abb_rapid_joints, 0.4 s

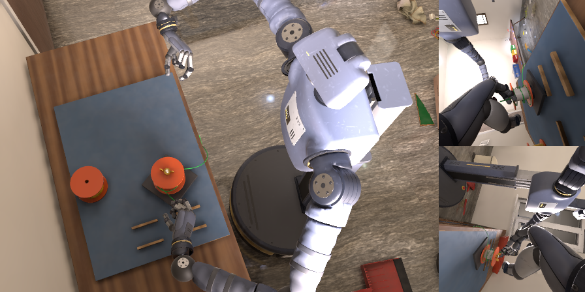R joints 64 77 -75 93 -28 83 15, 437 -287 1010, 40 75 -53, -86 51 8, 37, tips 15 21 124, 24 72 126, 6 73 126, -10 40 66, -22 39 60. L joints 43 55 -58 91 -44 59 28, 510 148 916, 53 -67 -52, 73 67 -11, 30, tips 15 -24 124, 23 -69 126, 6 -69 125, -10 -40 66, -22 -39 59. Torso joints 714. Base. Camera 429 506 2355, -7 -36 -93, -99 15 1
T_ROB_R: MoveAbsJ [63.9,77.0,-75.5,92.7,-27.6,83.2,15.4], vmax, fine, tool0;
T_ROB_R: g_MoveTo 36.8;
T_ROB_R: Set_thumb [14.8,20.9,124.4];
T_ROB_R: Set_index [23.7,72.4,125.5];
T_ROB_R: Set_middle [6.2,73.0,125.6];
T_ROB_R: Set_ring [-9.9,40.2,66.0];
T_ROB_R: Set_little [-21.7,39.5,59.6];
T_ROB_L: MoveAbsJ [42.7,54.8,-58.1,91.1,-44.1,59.2,27.7], vmax, fine, tool0;
T_ROB_L: g_MoveTo 30.0;
T_ROB_L: Set_thumb [14.8,-24.0,124.1];
T_ROB_L: Set_index [23.3,-68.8,126.0];
T_ROB_L: Set_middle [6.2,-69.1,125.3];
T_ROB_L: Set_ring [-10.0,-40.1,66.3];
T_ROB_L: Set_little [-21.8,-39.3,59.2];
Set_torso [713.7];
Set_base [0.0,0.0,0.0];

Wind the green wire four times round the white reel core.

T_ROB_R: g_MoveTo 36.1;
T_ROB_R: Set_thumb [14.7,21.0,124.4];
T_ROB_R: Set_index [23.6,72.6,125.5];
T_ROB_R: Set_middle [6.3,73.0,124.9];
T_ROB_R: Set_ring [-10.0,40.2,66.1];
T_ROB_R: Set_little [-21.3,39.5,59.3];
T_ROB_L: MoveAbsJ [42.5,54.6,-58.5,92.5,-44.7,57.8,28.3], vmax, fine, tool0;
T_ROB_L: g_MoveTo 66.4;
T_ROB_L: Set_thumb [14.8,-9.7,124.1];
T_ROB_L: Set_index [22.6,-92.8,124.5];
T_ROB_L: Set_middle [6.1,-90.9,124.6];
T_ROB_L: Set_ring [-10.3,-40.4,65.8];
T_ROB_L: Set_little [-21.6,-39.3,59.3];
Set_base [0.1,0.0,0.0];
